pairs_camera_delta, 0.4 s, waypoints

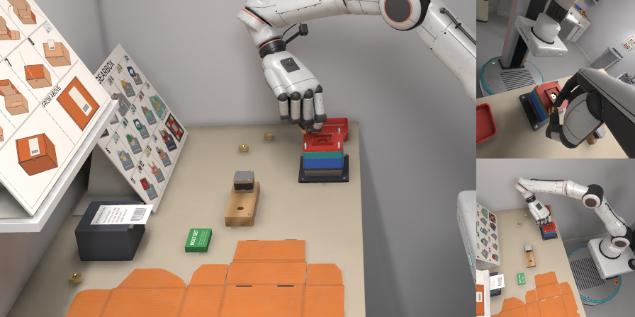R 161 -67 1881, 12 90 42, 48 32 -82, 7, tips 24 47 155, 25 86 157, 9 64 89, -14 61 79, -31 60 72. Base. Camera 1677, -9 -89 -44

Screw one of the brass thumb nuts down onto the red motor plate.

position x=+0 y=+2 z=+1 rotation rx=-0.4 ry=+2.4 rz=+1.9 grip=+4 thumb thumb_x=+0 thumb_y=-3 thumb_z=+0 index index_x=+0 index_y=+3 index_z=+0 middle middle_x=+0 middle_y=+0 middle_z=+0 ring ring_x=+0 ring_y=+0 ring_z=+0 little little_x=+1 little_y=+0 little_z=+0 | base forward=+0 left=+0 turn_left=+0.0
